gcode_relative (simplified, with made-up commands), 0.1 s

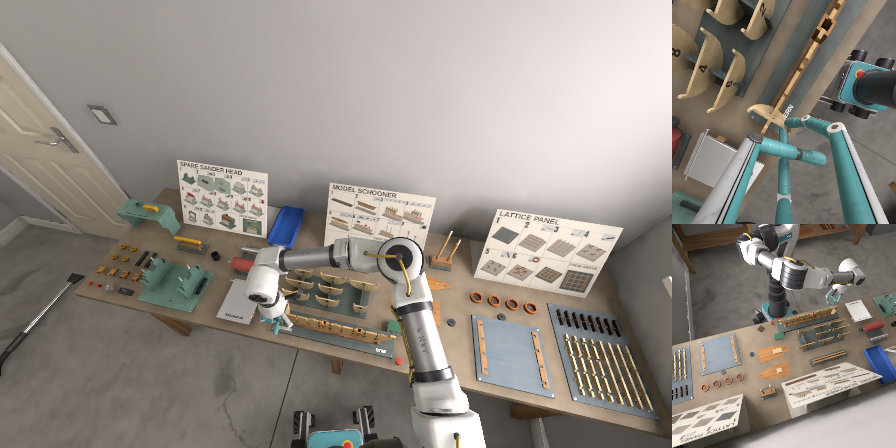R 447 155 93, 4 -4 -100, -96 26 -4, 32, tips 0 53 154, 6 4 199, -6 3 198. Camera 111 -7 1030, 62 -4 -78, -6 -100 0

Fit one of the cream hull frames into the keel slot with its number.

G91 G1 X0.0 Y0.0 Z0.0 A0.0 B0.0 C0.0 S36.9
M100 (index) -1.0 0.0 -1.0
M100 (middle) 1.0 0.0 -1.0
